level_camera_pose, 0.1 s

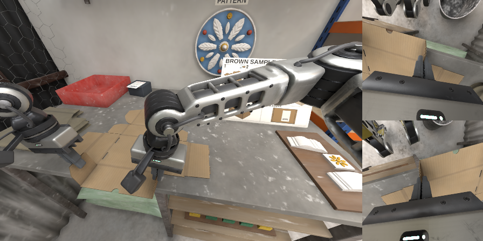R -63 315 171, -17 98 3, -97 -18 15, 2. L -301 315 206, 17 99 -2, -97 17 14, 2. Base. Head 0 37. Camera 375, 0 60 80, 100 0 0
R484579293483598503403482515002 L425579302517599498403517514002 B500500500 E500500

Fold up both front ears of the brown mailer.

R489579294483599503402483513000 L429579302517599498402517513000
